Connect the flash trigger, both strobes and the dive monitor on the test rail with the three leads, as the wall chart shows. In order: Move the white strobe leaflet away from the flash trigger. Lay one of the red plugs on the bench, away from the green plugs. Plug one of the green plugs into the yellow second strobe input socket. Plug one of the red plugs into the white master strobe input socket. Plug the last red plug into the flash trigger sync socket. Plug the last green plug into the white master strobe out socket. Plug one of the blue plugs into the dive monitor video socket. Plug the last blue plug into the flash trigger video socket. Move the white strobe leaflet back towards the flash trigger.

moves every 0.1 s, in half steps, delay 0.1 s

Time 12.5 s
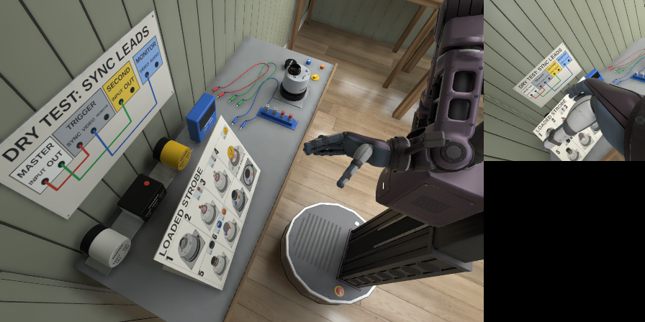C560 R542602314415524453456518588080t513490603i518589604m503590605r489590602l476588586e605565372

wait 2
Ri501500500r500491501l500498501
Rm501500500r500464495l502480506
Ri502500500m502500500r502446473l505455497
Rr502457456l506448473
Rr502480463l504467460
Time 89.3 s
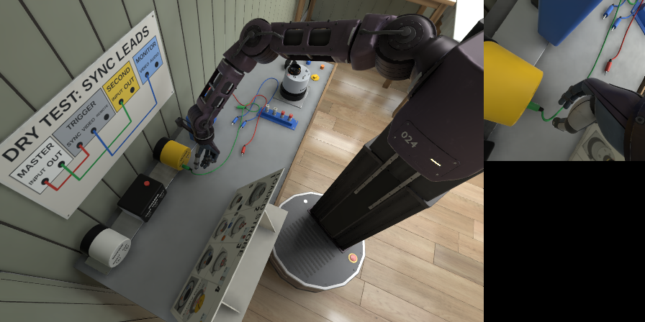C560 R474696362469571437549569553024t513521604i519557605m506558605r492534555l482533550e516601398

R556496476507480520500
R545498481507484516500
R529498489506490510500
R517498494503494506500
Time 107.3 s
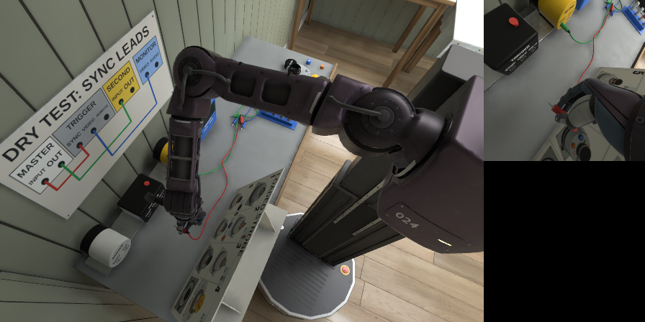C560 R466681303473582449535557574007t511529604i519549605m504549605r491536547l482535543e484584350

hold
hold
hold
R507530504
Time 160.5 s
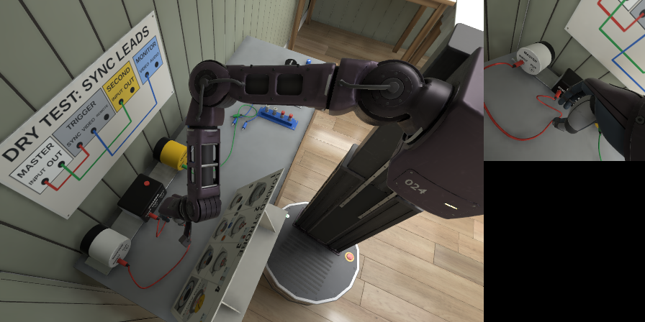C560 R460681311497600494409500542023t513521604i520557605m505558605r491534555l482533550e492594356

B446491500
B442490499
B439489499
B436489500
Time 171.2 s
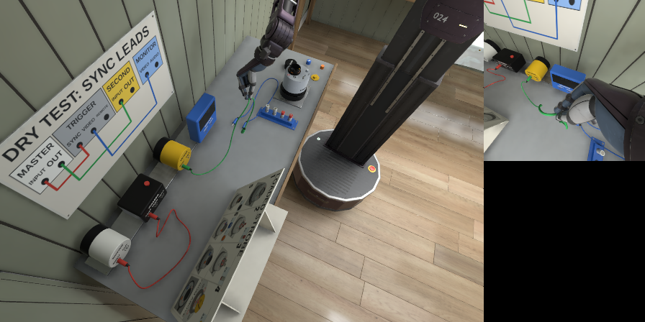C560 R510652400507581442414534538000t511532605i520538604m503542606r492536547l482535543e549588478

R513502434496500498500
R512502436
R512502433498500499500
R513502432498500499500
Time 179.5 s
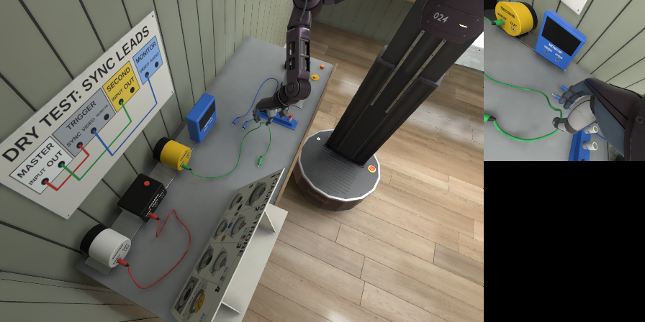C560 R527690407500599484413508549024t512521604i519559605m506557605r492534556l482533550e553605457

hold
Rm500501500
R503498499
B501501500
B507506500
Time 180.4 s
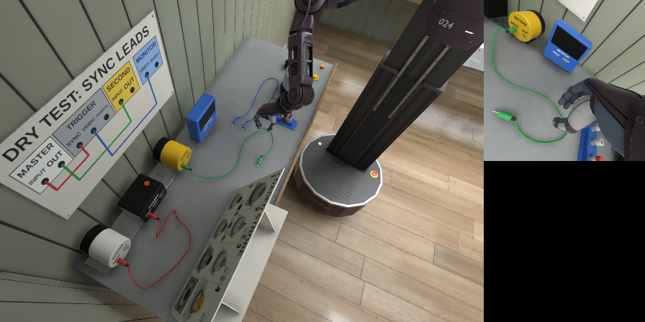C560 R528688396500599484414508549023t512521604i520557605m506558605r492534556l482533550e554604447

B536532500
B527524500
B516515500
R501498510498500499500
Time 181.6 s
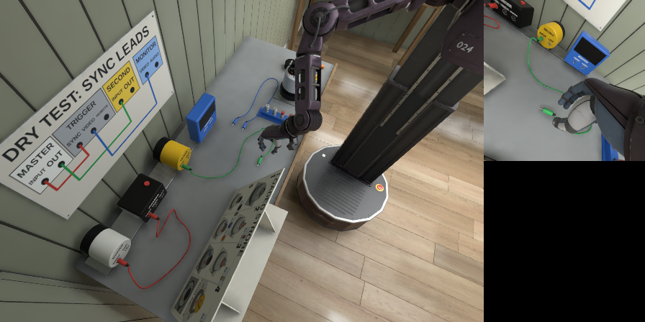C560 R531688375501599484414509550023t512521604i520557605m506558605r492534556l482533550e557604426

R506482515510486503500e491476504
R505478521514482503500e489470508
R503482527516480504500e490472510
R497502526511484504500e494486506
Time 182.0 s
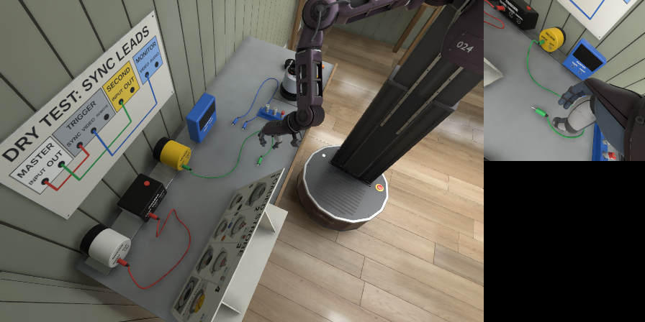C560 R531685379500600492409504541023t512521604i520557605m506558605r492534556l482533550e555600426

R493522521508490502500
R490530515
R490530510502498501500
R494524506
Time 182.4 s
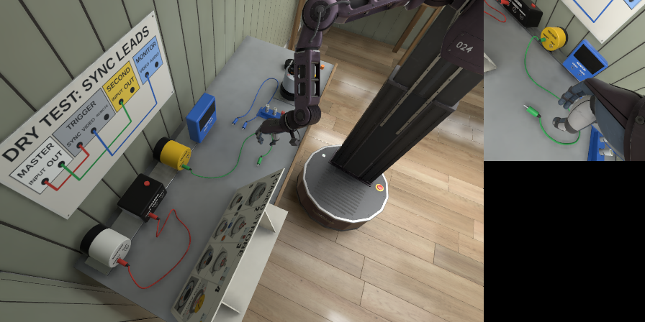C560 R529690384499600497406500535023t512521604i520557605m506558605r492534556l482533550e555600427

R498514504
R499504502
hold
hold
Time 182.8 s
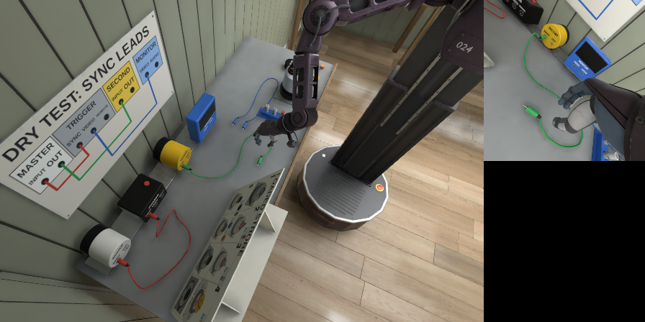C560 R528693384499600497406500534023t512521604i520557605m506558605r492534556l482533550e556602426

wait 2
R500514491
R496530482
R493542471500502500500
R493548467
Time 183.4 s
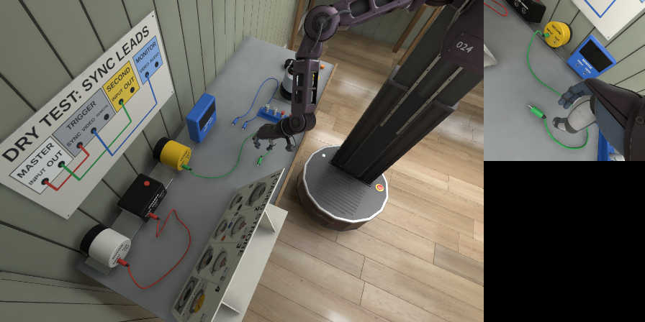C560 R527697382499600497406500535023t512521604i520557605m506558605r492534556l482533550e557604423

R496544475
R496536482
R498526492
R501518498
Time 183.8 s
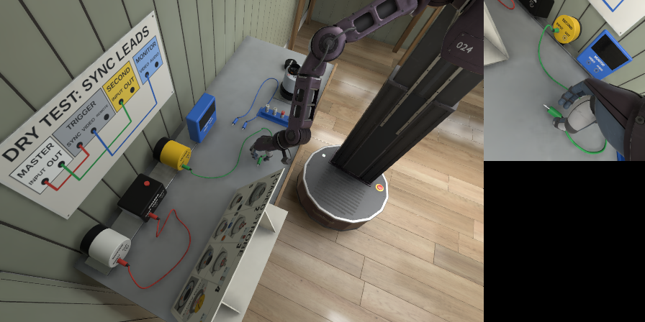C560 R526706377499600497406500535023t512521604i520557605m506558605r492534556l482533550e563612414

R503514499
R503514499
hold
R503502499
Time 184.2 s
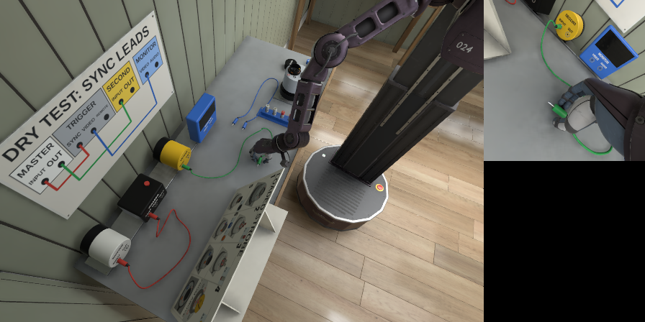C560 R526709377499600497406500535023t512521604i519557605m506557605r492534556l482533550e565615412

hold
Ri501501500
Rt500504500i501495500m500496500
R502500501
Rt500505500i500494500m500496500
R503500499t500504500i499493499m500496500
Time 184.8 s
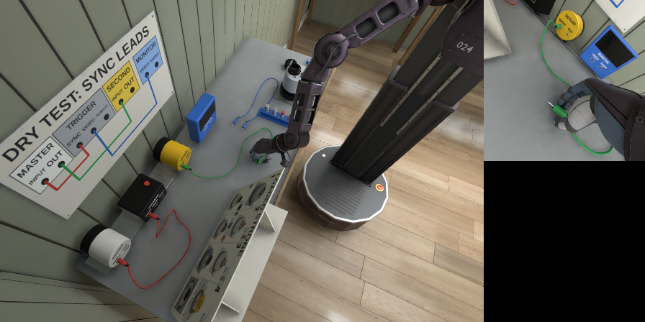C560 R526709377499600497406500535018t512524604i521555606m506555605r492534556l482533550e565615412

Rt500504500i499493499m500496500
Rt500504500i500494499m500496500
Rt500499500i499500500m500496500
Rt501503499i499498499m500499499
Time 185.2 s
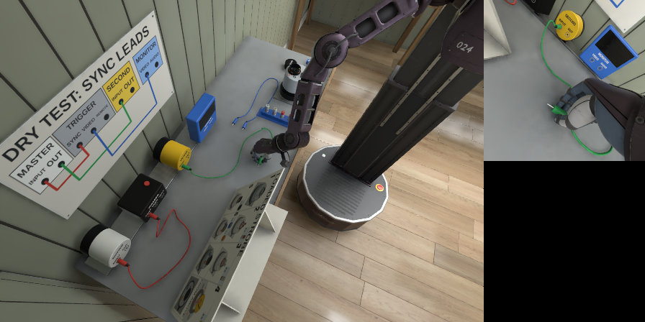C560 R526709377499600497406500535010t512527605i520549605m506551605r492534556l482533550e565615412

Rt501511496i499494498m499496498r500500498l500500499
Rt502519493i499491497m499494497l500500498
Rt502521492i498490496m499492496r500500497l501500498
Rl501500498
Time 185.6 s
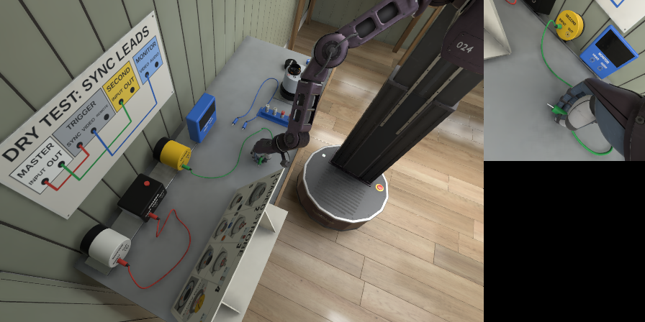C560 R526710377499600497406500535008t512528604i520549605m505550605r492534554l482533549e565615412

Rt503519493r500500498l501500498
Rr500500498l500500498
Rr500500498l500500498
hold
Ri499490496r500500498l500500498
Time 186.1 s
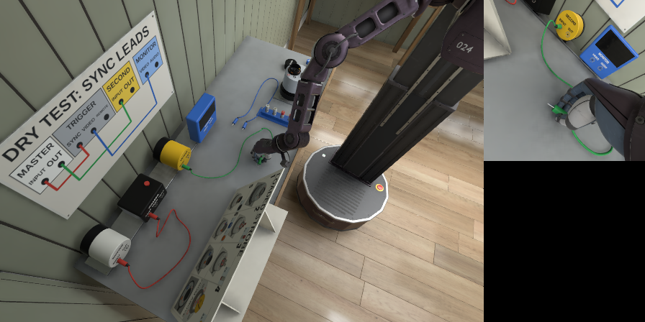C560 R526710376499600497406500535007t512529604i519549605m505550604r492533551l483533545e565615412

hold
hold
Rr499501498l500501499
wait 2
R503488499
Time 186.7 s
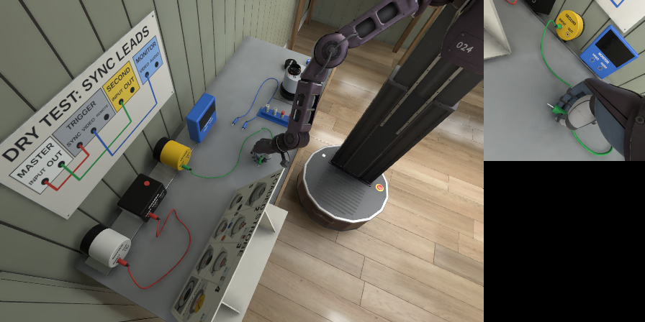C560 R526710377499600497406500535007t512529604i520549605m505550604r491534548l482534543e565615412

R502476501
R502458501
R503440504
R504426505498504499500
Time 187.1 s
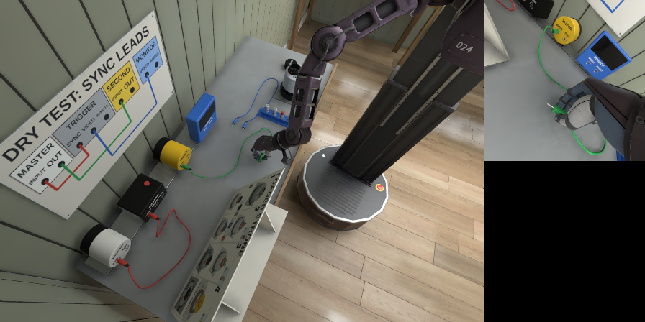C560 R526703377499600497406500535007t512529604i520549605m505550604r491534548l482534543e563612414

R505424507495510497500
R503440511490518497500
R503460515487524495500
R505472516485530494500
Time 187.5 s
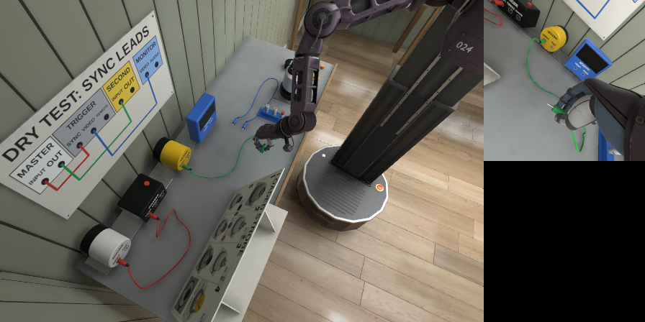C560 R526689378500600491410504544007t512529604i520549605m505550604r491534548l482534543e556602422

R506478517484532491500
R506480517484532491500
R506480517483532493500
R506478517483532493500
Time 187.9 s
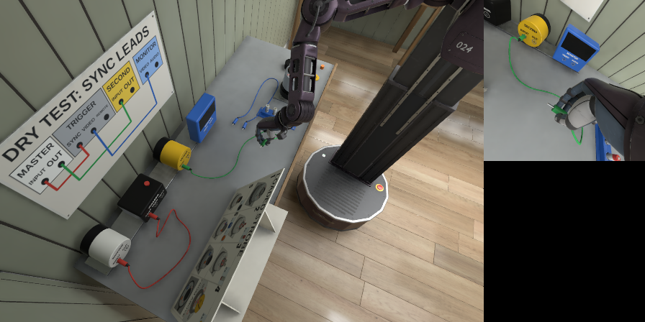C560 R527684382502598479423515563007t512529604i520549605m505550604r491534548l482534543e555599429

R506478517483532493500
R506478517483530493500
R506480517485530494500
R506480517485532494500
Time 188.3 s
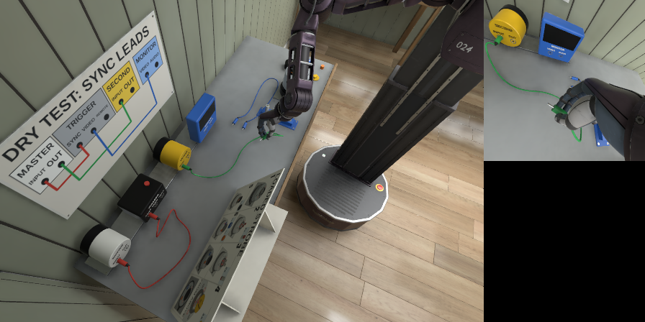C560 R528680385501594467441527576007t512529604i520549605m505550604r491534548l482534543e554596436

R506478517483532493500
R506478517483532493500
R507480516483532493500
R507480516483530493500
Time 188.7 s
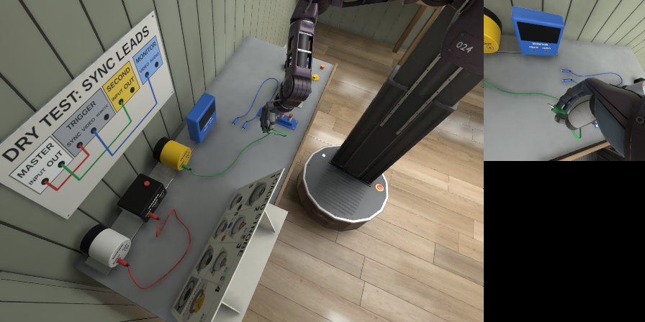C560 R528676388496590456462539584007t512529604i520549605m505550604r491534548l482534543e554593443

R506478517483530493500
R506480517483532493500
R507480516483532493500
R507480516483532493500
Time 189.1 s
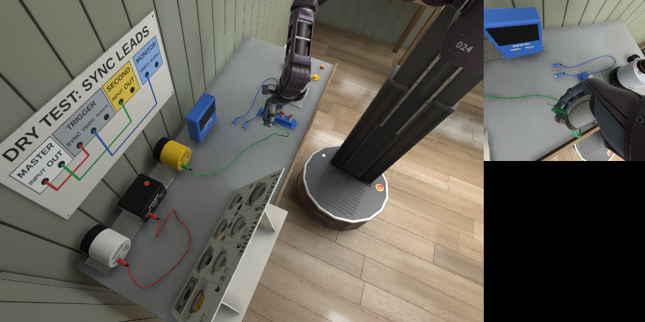C560 R529671392489584447485552584007t512529604i520549605m505550604r491534548l482534543e554590450

R507478516483532493500
R507478516483530493500
R509480516483530493500
R507480516483532493500
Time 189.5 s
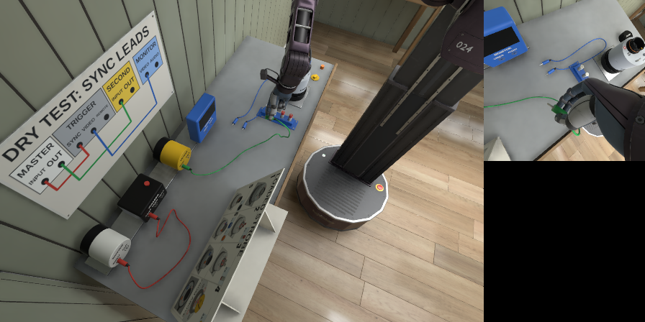C560 R530667395480577440507562578007t512529604i520549605m505550604r491534548l482534543e556587457

R507480516484532491500
R507482513488526493500
R507486508490520497500
R504490505492514498500t502519493i497489496m500492497r500501499l500501499
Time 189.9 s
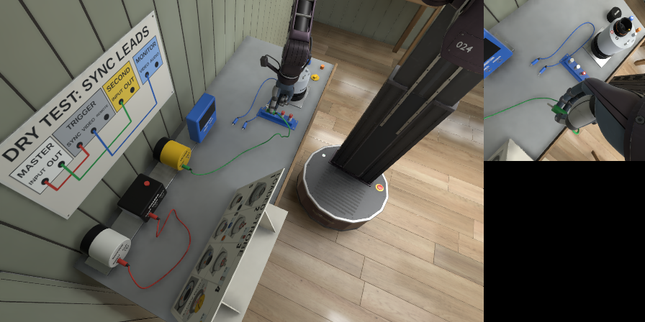C560 R531662398469572437527570567007t512529604i520549605m505550604r491534548l482534543e558584464

R504494502495508497500
hold
hold
hold
B502500500
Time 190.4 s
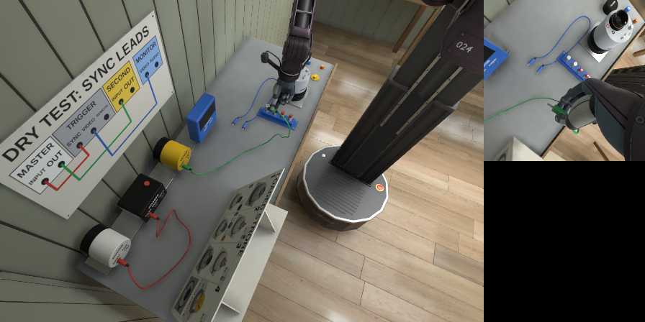C560 R531662399468571437530571564007t511529604i519549605m505550605r491535547l482535542e559583465

B506500500
B513501500
R499500497 B522501500
B529501500
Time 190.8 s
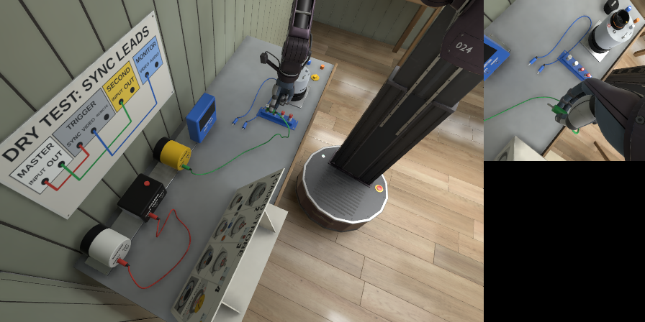C560 R530661397468570437530571564007t511529604i519549605m505550605r491535547l482535542e557583462

B535502499
B541502499
B547502499
B552502500
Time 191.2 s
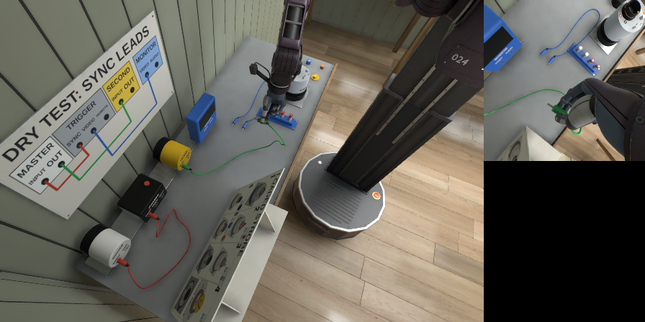C560 R522662384468571437530571564007t511529604i519549605m505550605r491535547l482535542e549583450

B557503500
B560503499
B563503499
B565503499
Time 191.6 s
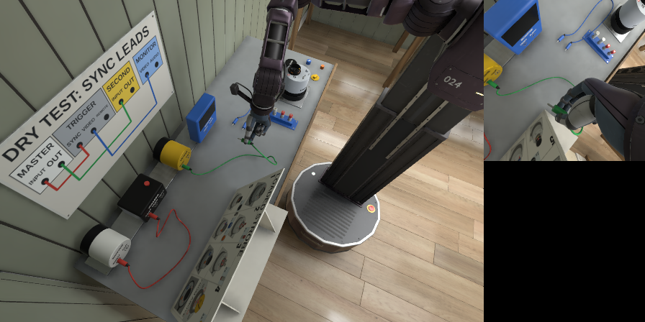C560 R508662363468571437530571564007t511529604i519549605m505550605r491535547l482535542e536583429

B567503499
B568503499
B568504499
B568504499
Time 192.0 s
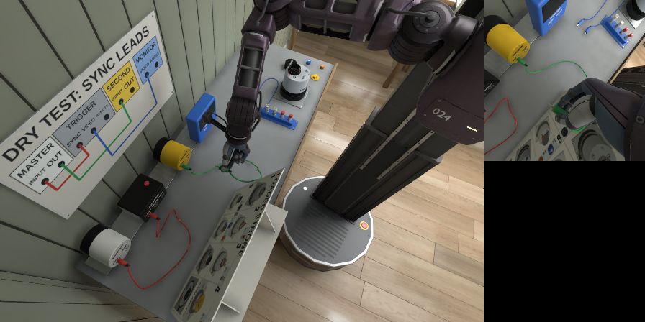C560 R492662339467571437531571564007t511529604i519549605m505550605r491535547l482535542e520583405

B566503500
B563503500
B561503499
B558503499
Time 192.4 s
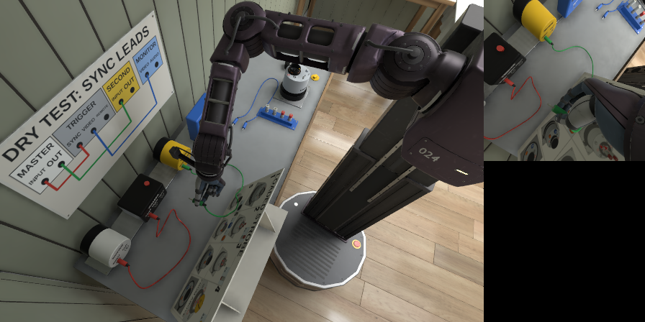C560 R476662314467571437531571564007t511529604i519549605m505550605r491535547l482535542e504583380

B552502499
B547502499
B541502499
B536502500
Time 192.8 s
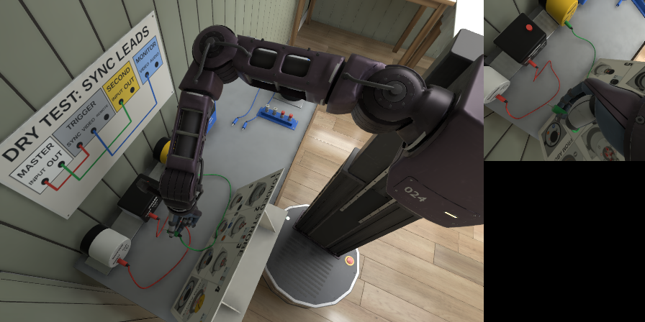C560 R463662294467571437531571564007t511529604i519549605m505550605r491535547l482535542e491583361

B529502500
B522501500
B515500500
B508500500
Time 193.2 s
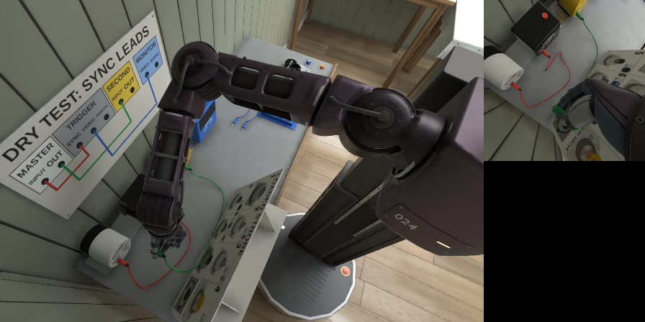C560 R456662283467571438531571564007t511529604i519549605m505550605r491535547l482535542e484583350

hold
hold
hold
hold
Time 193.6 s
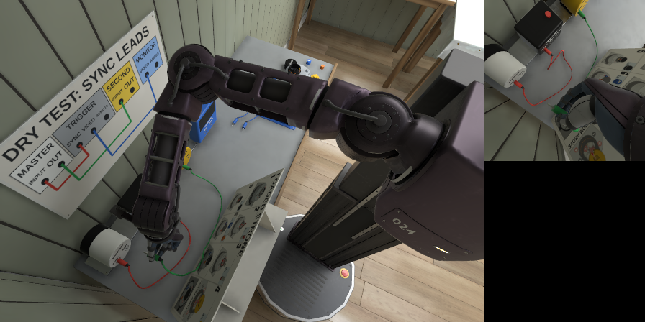C560 R455662282467571437531571563007t511529604i519549605m505550605r491535547l482535542e483583348

hold
R501500498
R503508499e500510500
R503524499e500524500
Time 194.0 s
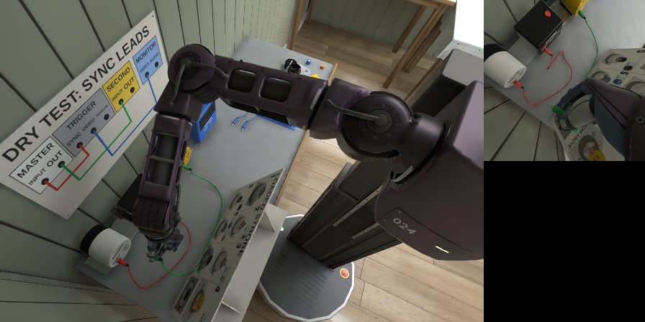C560 R455662282467571437531571564007t511529604i519549605m505550605r491535547l482535542e483583348

R503538499e500538500
R501550498e499546497
R501552498e499546497
R503544499e500542500
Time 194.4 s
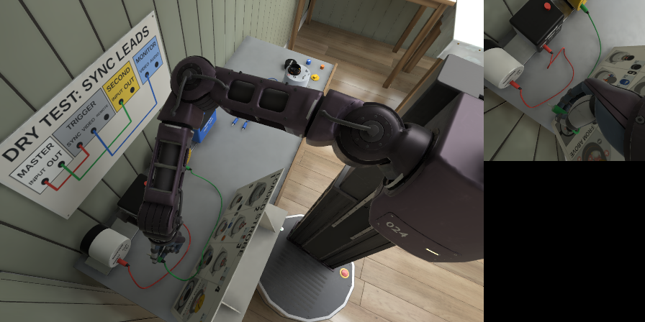C560 R455671282467571437531571564007t511529604i519549605m505550605r491535547l482535542e483593347

R503538499e501542503
R503536499e501542503
R503532499e503540504
R502518501e501526503
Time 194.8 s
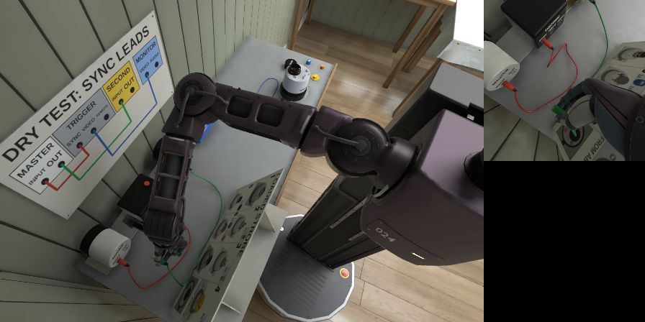C560 R455679282467571437531571563007t511529604i519549605m505550605r491535547l482535542e483600347

R502504501
hold
hold
hold
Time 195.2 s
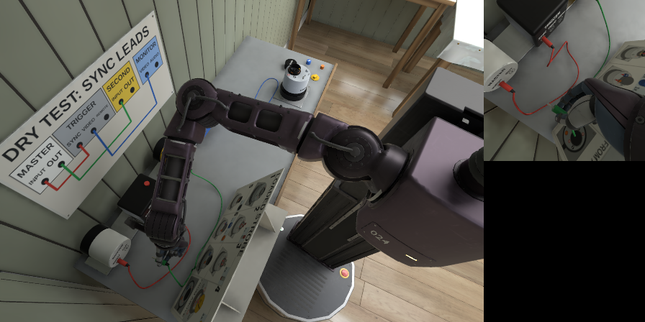C560 R455681282467571437531571563007t511529604i519549605m505550605r491535547l482535542e483603348

R506532494
R509562489
R504570489
R495562493
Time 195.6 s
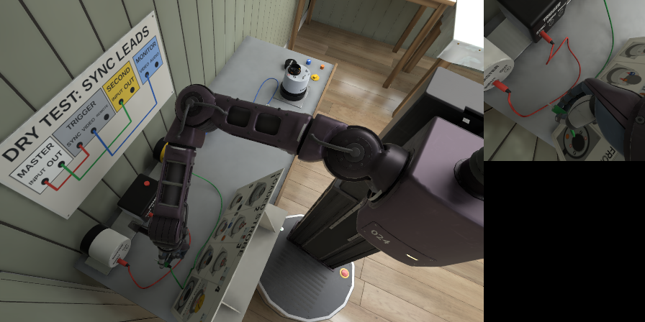C560 R456688281467571437531571564007t511529604i519549605m505550605r491535547l482535542e482606345

R490548497
R488534500
R490520501
R496510500
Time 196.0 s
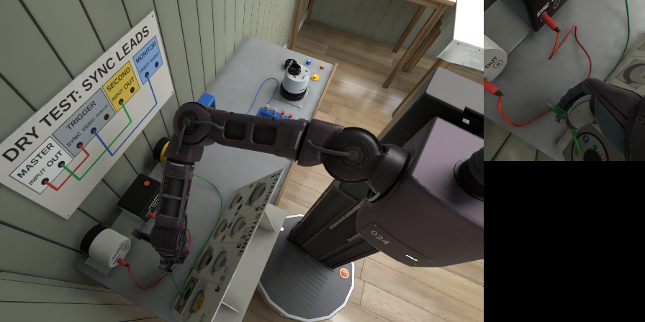C560 R453699280467571437531571563007t511529604i519549605m505550605r491535547l482535542e481612340

R498504499
hold
hold
hold
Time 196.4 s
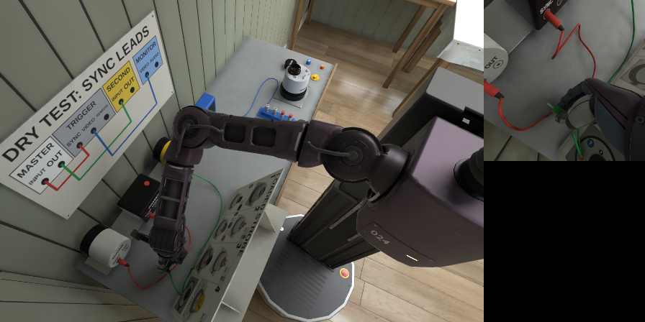C560 R452700280467571437531571563007t511529604i519549605m505550605r491535547l482535542e481612339

hold
R487500507
R469500515500502500500
R452498524499504497500
R442498530499504497500
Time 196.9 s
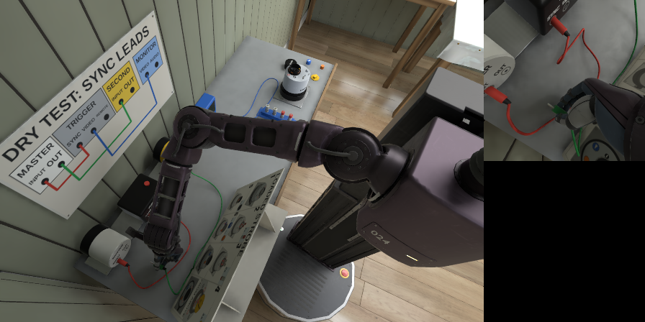C560 R448701282467571438532571563007t511529604i519549605m505550605r491535547l482535542e481612339

R442500530498504499500
R447500526
R460498519
R472498514
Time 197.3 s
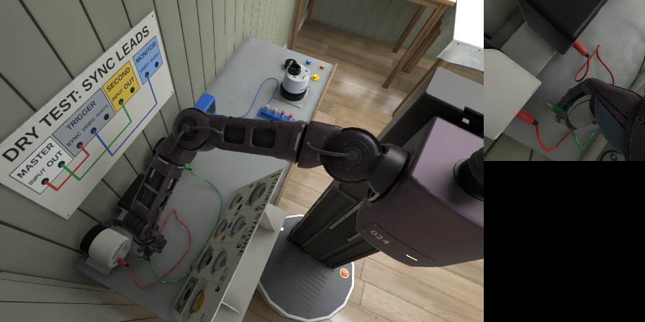C560 R435701288467571438534571562007t511529604i519549605m505550605r491535547l482535542e481613338

R482498508
R491498504
R496498503
hold
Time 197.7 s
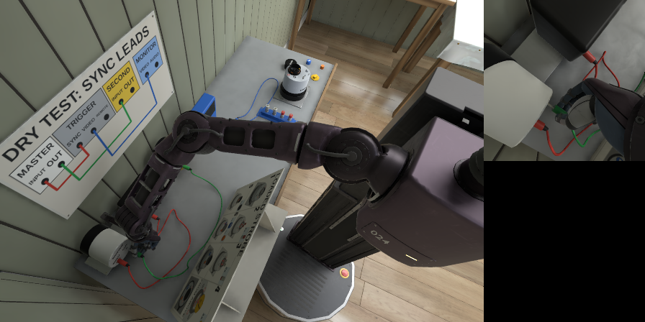C560 R432700290466571438534571562007t511529604i519549605m505550605r491535547l482535542e481614337

R503500499
hold
hold
Rt502518493i499489496m500491496r500501500
R500498500
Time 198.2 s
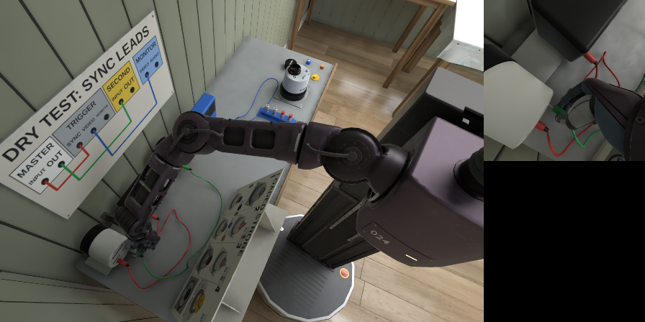C560 R431701290466571438534571562007t511529604i519549605m505550605r491535547l482535542e481614337

R497498501
R494498503
R494498503
R494498503
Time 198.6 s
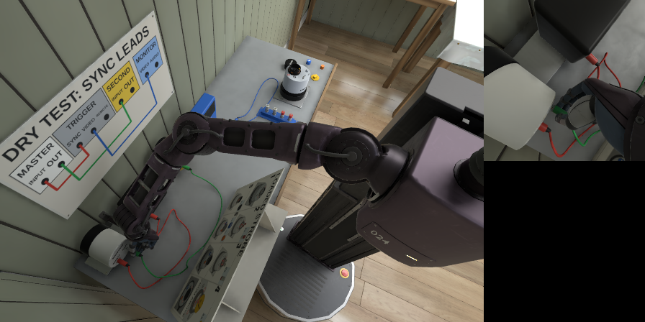C560 R430701291466571438534571562007t511529604i519548605m506550605r492536547l482535542e481614337

R494498503
R495498504
R496498503500500500500
hold
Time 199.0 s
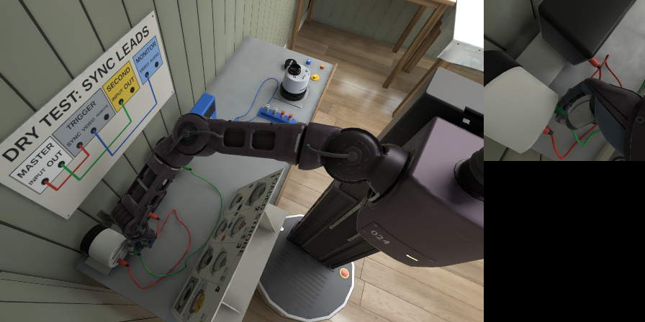C560 R429701292467571438534571562007t511529604i519548605m506550605r492536547l482535542e481615336

hold
R495498502
R492498502
R491496504
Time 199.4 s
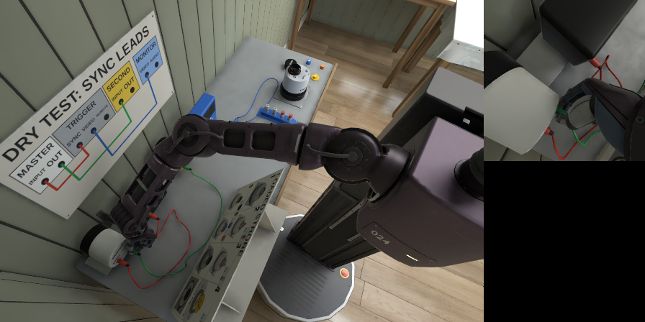C560 R429701292467571438534571562007t510529604i519548605m506550605r492536547l482535542e481615335

R488496505t505518493i499490496
hold
hold
R500498500m499490495
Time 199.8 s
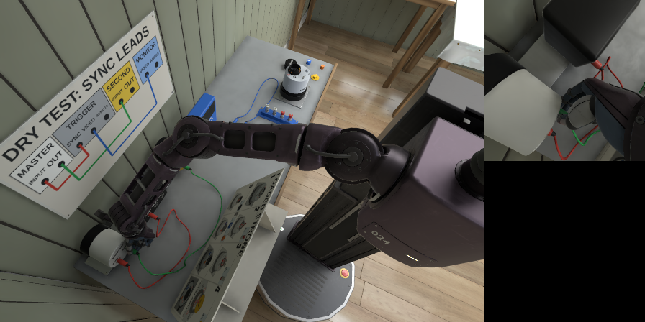C560 R428701292467571438535571562007t511529604i520549605m506550605r492536547l482535542e481615335

R503498499t503514495i498492497m499492496
R503498499t501505499i499497499m499497499
Rt499499500i500501500m500501500
Rt499497500i500503500m500504500
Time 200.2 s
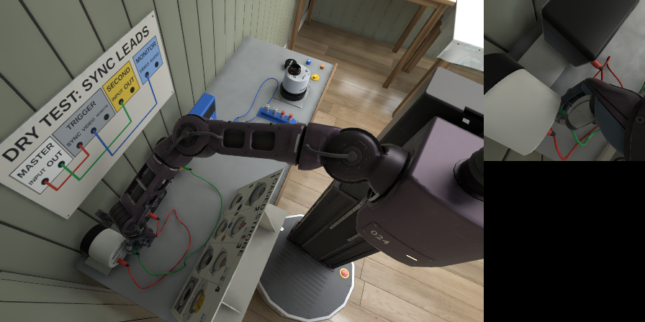C560 R428701292467571438534571562009t511528604i520549605m506550605r492536547l482535542e481615336

Rt500496500i500505500m501505500
Rt501495500i500507500m500505500r500500503l501498502
Rt501497500i500505500m500503500r500499503l500499504
Rt501499500i500502500m499501500r500498506l500499503
